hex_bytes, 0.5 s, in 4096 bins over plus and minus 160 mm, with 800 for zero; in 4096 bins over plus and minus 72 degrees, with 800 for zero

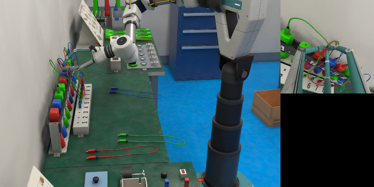R -342 629 1504, -94 34 3, -3 -17 99, 6, tips 0 -15 199, 6 3 198, -6 4 198. Base. Camera 863, 0 45 89, 100 0 0

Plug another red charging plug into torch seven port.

7FA8198737F87FE7F6F65800800800800800800800800800800800800
